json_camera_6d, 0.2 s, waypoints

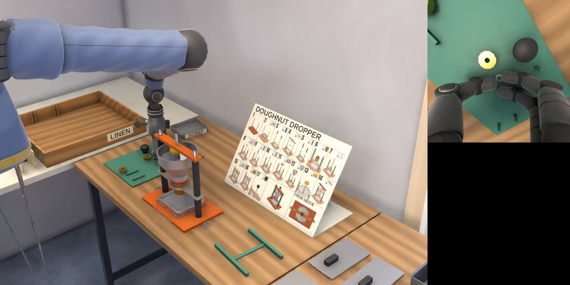R -211 52 2059, 3 88 48, 6 -48 87, 4, tips 0 -15 158, 15 15 161, -15 8 157. Base. Camera 1036, -3 -88 -48
{"arm": {"position": [-0.211, 0.052, 2.059], "rotation": [-0.998, -0.003, 0.068, 0.061, -0.483, 0.874], "gripper": 0.004, "thumb": [0.000, -0.015, 0.158], "index": [0.015, 0.015, 0.161], "middle": [-0.015, 0.008, 0.157]}, "base": [0.000, 0.000, 0.000]}

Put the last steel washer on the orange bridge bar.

{"arm": {"position": [-0.207, 0.034, 2.041], "rotation": [-0.998, -0.003, 0.069, 0.061, -0.482, 0.874], "gripper": 0.002, "thumb": [0.000, -0.014, 0.157], "index": [0.015, 0.011, 0.159], "middle": [-0.015, 0.012, 0.159]}, "base": [0.000, 0.000, 0.000]}
